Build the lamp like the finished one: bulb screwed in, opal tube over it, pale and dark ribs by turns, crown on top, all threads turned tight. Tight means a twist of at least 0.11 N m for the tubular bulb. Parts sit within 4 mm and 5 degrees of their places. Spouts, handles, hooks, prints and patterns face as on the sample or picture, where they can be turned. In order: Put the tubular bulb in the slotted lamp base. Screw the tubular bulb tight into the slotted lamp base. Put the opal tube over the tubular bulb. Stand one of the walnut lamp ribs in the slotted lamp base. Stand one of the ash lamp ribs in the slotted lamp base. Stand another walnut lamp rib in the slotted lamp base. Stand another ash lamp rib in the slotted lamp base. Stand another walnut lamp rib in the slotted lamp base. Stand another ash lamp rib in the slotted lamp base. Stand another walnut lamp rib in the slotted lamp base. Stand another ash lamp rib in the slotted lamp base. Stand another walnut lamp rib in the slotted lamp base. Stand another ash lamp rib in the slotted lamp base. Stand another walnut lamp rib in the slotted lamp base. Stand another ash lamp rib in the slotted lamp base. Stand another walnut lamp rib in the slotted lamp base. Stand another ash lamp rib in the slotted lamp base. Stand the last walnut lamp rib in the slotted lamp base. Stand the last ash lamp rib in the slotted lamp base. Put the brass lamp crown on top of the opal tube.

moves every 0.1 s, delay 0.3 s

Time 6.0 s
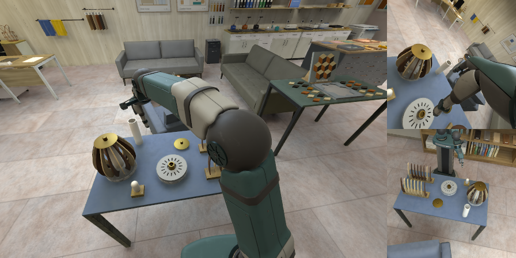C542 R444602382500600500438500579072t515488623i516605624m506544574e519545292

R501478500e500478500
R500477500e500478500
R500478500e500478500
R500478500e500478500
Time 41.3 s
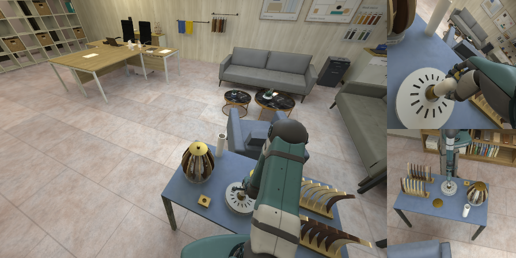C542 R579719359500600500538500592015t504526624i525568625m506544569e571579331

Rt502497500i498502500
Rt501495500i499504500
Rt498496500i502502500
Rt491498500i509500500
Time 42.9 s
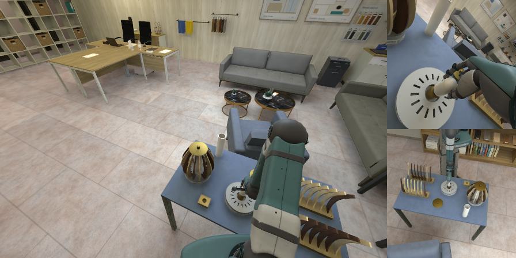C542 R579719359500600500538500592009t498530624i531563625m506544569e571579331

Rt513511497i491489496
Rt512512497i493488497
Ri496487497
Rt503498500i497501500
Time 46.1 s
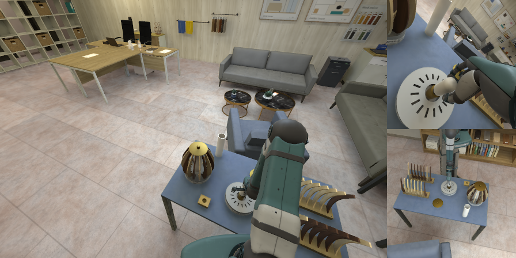C542 R579720359500600500538500592024t505520624i525573626m506544569e571579331

Rt510513500i492487497
Rt511507500i493490497
Rt511507500i492491497
Rt512506499i491491497
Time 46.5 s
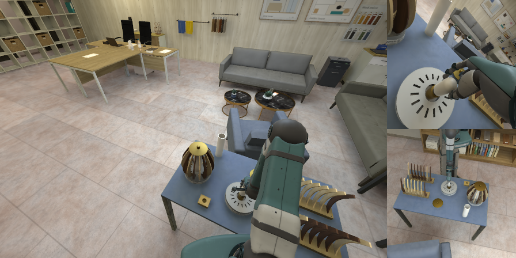C542 R579720359500600500538500592007t497531624i534562625m506544569e571579331

Rt513507498i491491496
Rt513508497i491491496
R501501499t513510497i491490496
Rt513511497i492489496
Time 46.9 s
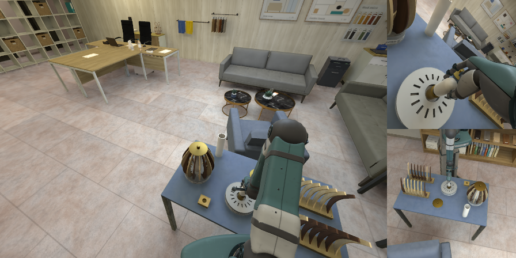C542 R579720359500600500538500592011t500528625i530564626m506544569e571579331

Rt511512497i494487497
hold
Rt502498500i497501500
Rt500495499i499504499
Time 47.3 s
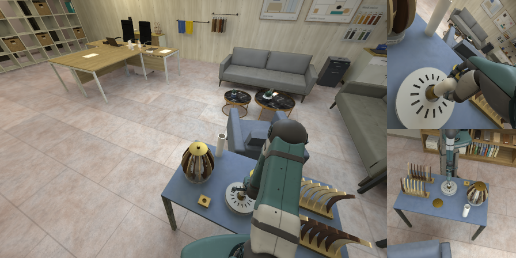C542 R579720359500600500538500592018t510524624i520570626m506544569e571579331

Rt498495499i501503499
Rt492497500i508501500
R500500500t484502500i514496500
Rt481508500i517492500
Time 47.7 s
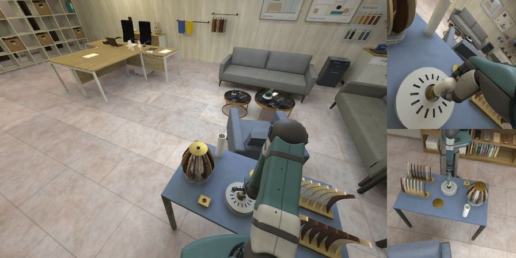C542 R579720359500600500538500592022t515522624i515573626m506544569e572579331

Rt486510500i513491500
Rt496511500i504490499
Rt506513500i496488498
Rt510514499i492487497
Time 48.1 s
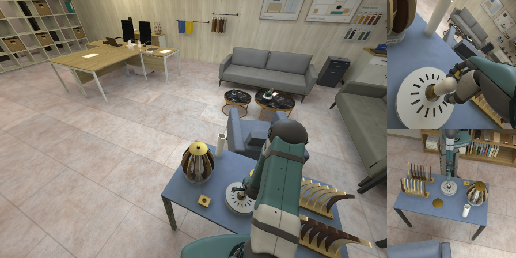C542 R579720359500600500538500592022t501521624i528571625m506544569e571579331

Rt511508500i493490498
Rt511507500i493491497
Rt512506499i493491496
Rt512507498i492491496
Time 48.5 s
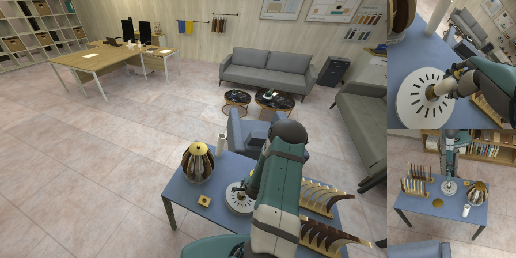C542 R579720359500600500538500592007t497531624i533562625m506544569e572579331

Rt513508497i491491496
Rt514509497i491490496
Rt514510497i492489496
Rt512512497i493488497
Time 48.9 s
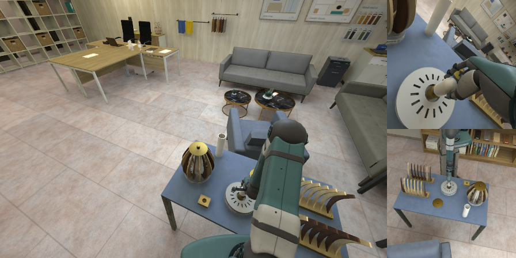C542 R579720359500600500538500592012t501528624i529565625m506544569e571579331

Rt510513497
Rt504499500i496500500
Rt502495500i499503500
Rt500494500i500503500
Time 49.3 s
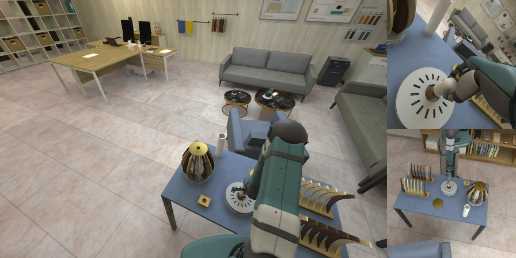C542 R579720359500600500538500592018t511524624i518570625m506544569e571579331

Rt495496500i505502500
Rt487501500i512498500
Rt482506500i517494500
Rt483509500i515491500
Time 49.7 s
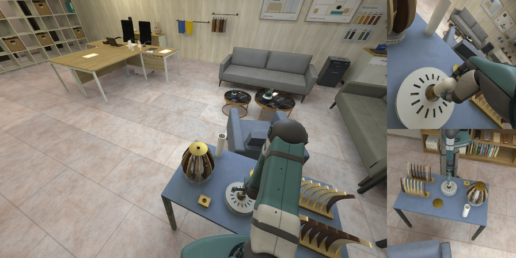C542 R579720359500600500538500592024t515520624i515574626m506544569e571579331

Rt492510499i508491499
Rt502512499i499489498
Rt509514499i493487497
Rt512509500i493489497
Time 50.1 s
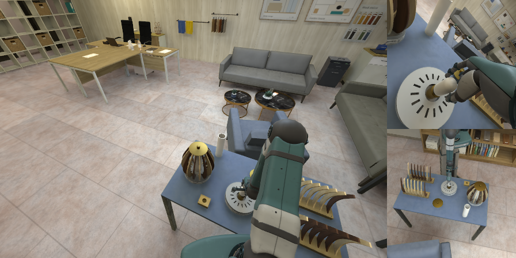C542 R579720359500600500538500592019t497523624i532569626m506544569e572579331

Rt511507500i493490497
Rt511507500i492491497
Rt512507499i492491497
Rt512508498i491491496
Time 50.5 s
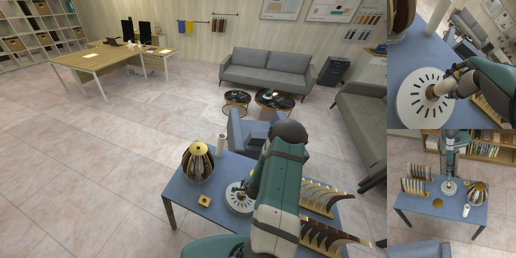C542 R579720359500600500538500592007t497531624i533563625m506544569e572579331

Rt513509497i491490496
Rt513510497i491489496
Rt513511497i493488497
Rt511512497i494487497
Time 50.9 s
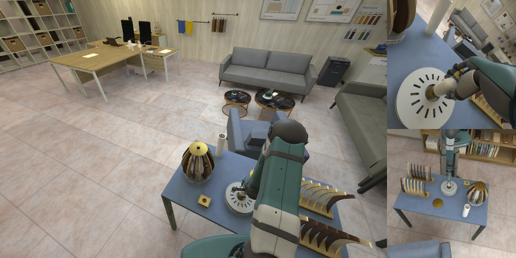C542 R579720359500600500538500592013t502527624i528566626m506544569e572579331

Rt505499500i495500500
R500500499t502497499i497501499
Rt500495499i499503499
Rt498496500i503502500
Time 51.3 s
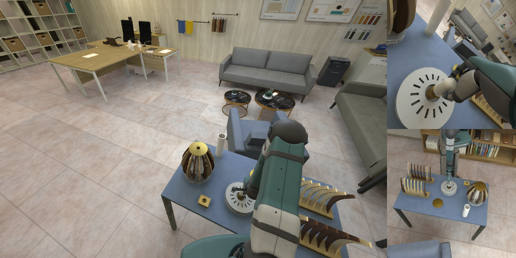C542 R579720359500600500538500592019t513524624i517570626m506544569e571579331

Rt491498500i509500500
Rt484504500i516495500
Rt481509500i517491500
Rt487510500i511491500
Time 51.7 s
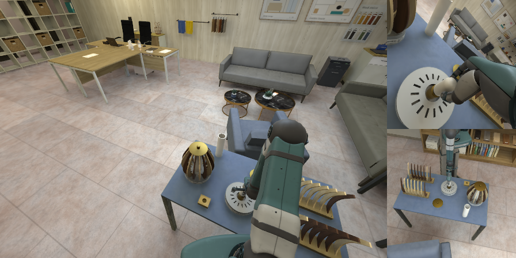C542 R579720359500600500538500592025t514519624i515574625m506544569e572579331

Rt498511500i502490499
Rt508513499i495488497
Rt511513499i492487497
Rt511507500i493490497
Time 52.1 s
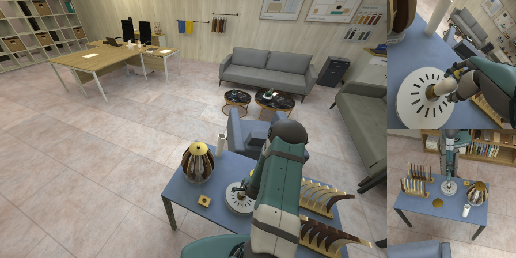C542 R579720359500600500538500592016t495525624i534567626m506544569e572579331

R500500500t511506500
Rt512506499i493491496
Rt513507498i492491496
Rt514508498i491491496
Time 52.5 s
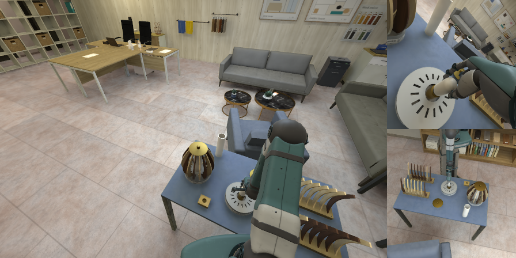C542 R579720359500600500538500592008t498531624i532563625m506544569e572579331

Rt514509498i490490497
Rt514510497i491489496
Rt514511497i493488497
Ri495487497
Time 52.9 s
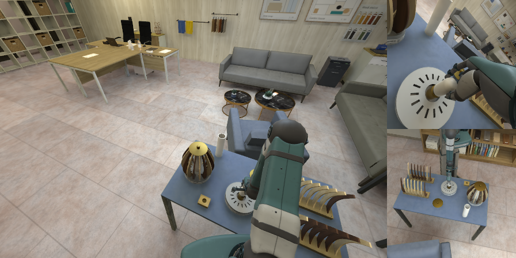C542 R579720359500600500538500592014t503527624i527566625m506544569e571579331

Rt507498500i496501500
Rt506495500i498504500
Rt503495500
Rt495497500i505502500
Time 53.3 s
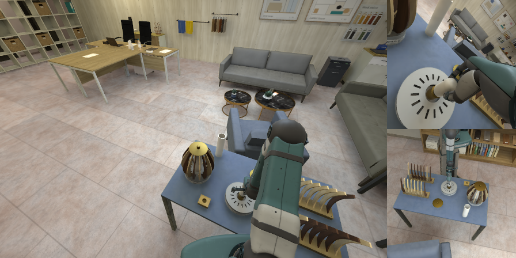C542 R579720359500600500538500593018t509524624i517570626m506544569e571579331

Rt486502500i513498500
Rt482507500i518493500
Rt484509500i515491500
Rt494510500i506490499
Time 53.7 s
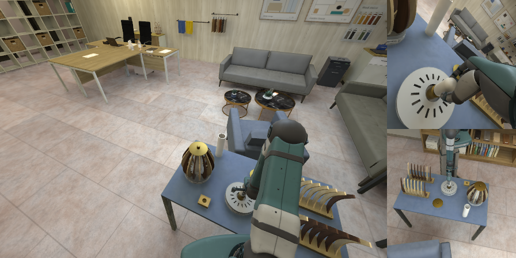C542 R579720359500600500538500592025t513519624i516574626m506544569e571579331

Rt504512500i497488498
Rt510514499i492487496
Rt512508500i493490497
Ri493491497
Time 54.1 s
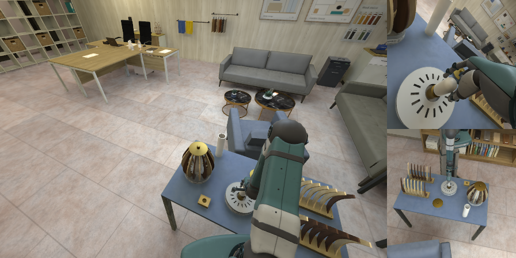C542 R579720359500600500538500592013t494526624i535565626m506544569e572579331

Rt512506499i493491497
Rt513506499i492492497
Rt515506498i491492496
Rt517507498i491492496
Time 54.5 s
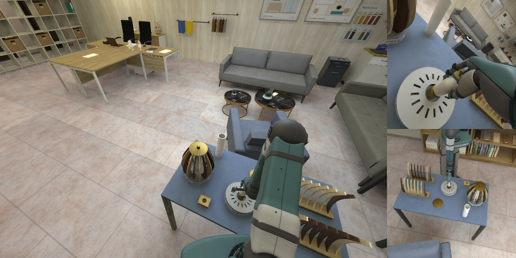C542 R579720359500600500538500592008t497531624i532562625m506544569e572579331

Rt516509498i491491497
Rt516510498i491490497
Rt513511497
R507500498t506510497i495490497
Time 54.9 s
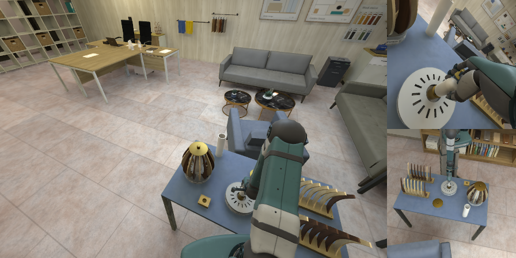C542 R578720359500600500538500593013t501527623i526565625m506544569e572579331

Rt501501499i497496498
Rt499491501i497504500
Rt499488501i497507500
Rt499490501
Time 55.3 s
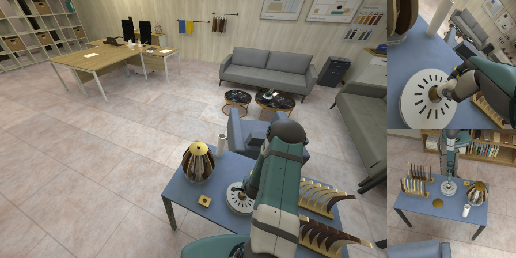C542 R578720359500600500537500593011t517530623i518567625m506544569e571579331

hold
hold
hold
R500500500i501500500
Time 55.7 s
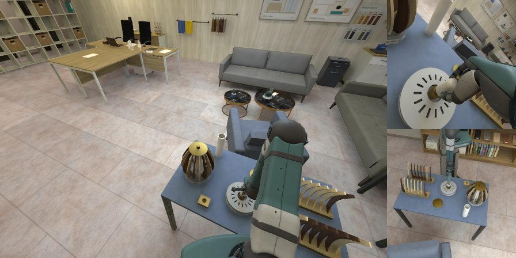C542 R578720359500600500538500593025t515520624i515575625m506544569e571579331

Rt500501501i501499500m500499504
Rm500499505
R501499499t500496500i500504500
R501496500t500483500i500518500
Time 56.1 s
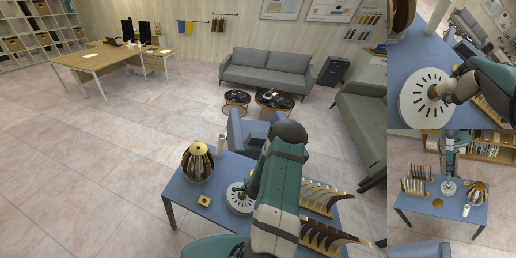C542 R579720359500600500538500592027t515518624i515576625m506544569e571579331

R500491502t500483500i500521499
R498482508500498500500t500487500i500513500
R496473516500497500500i500503500
R493462527500496500500i500498500
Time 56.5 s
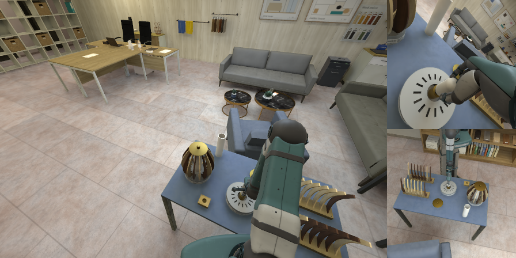C542 R579720359500600500538500592034t515513624i515582626m506543574e572579331

R491454537500495500500i500498500
R488453547500493500500
R485458556500493500500
R484467563500493500500
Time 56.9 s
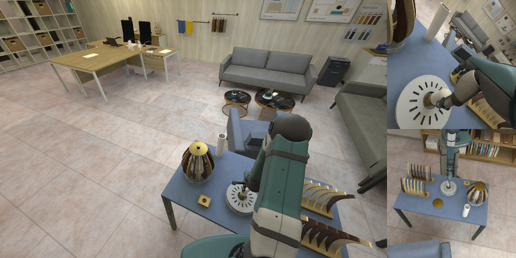C542 R577709366500600500535500594053t515501624i515594625m506543574e567569326

R483477566500493500500
R482487567500493500500
R482494567501494500500
R483499566501495500500
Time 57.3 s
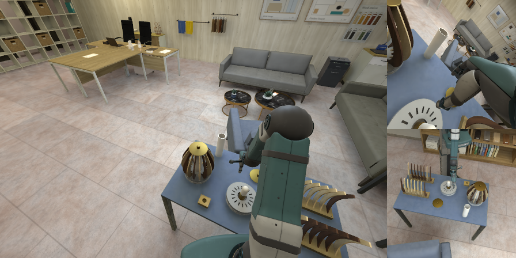C542 R572691388500600500525500597053t515500624i515593625m506543574e559560321

R483501566501495500500
R483501565501496500500
R484501563501496500500
R486501555501497500500
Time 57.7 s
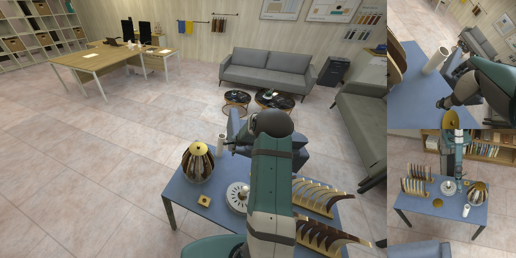C542 R565688416500600499516501599053t515500624i515593625m506543574e555569329

R488503547501498500500
R491507536
R493512526501499500500
R496513515
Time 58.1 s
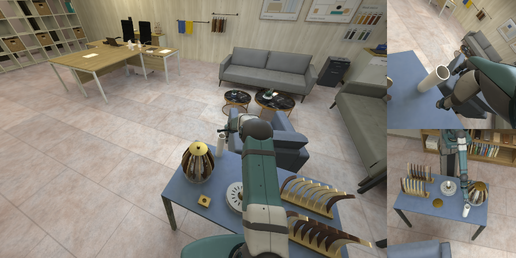C542 R559688441500600499510501599053t515500624i515593625m506543574e552586339

R499511507
R500506502
R500502500501500500500
R500500500
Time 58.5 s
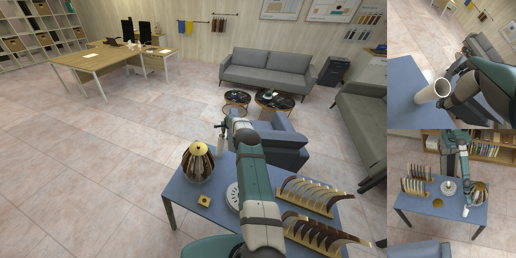C542 R556692453500600499509501600053t515500624i515593625m506543574e550601345

hold
Rt500504500i500496500
R501502500
R501505500t500502500i500498500
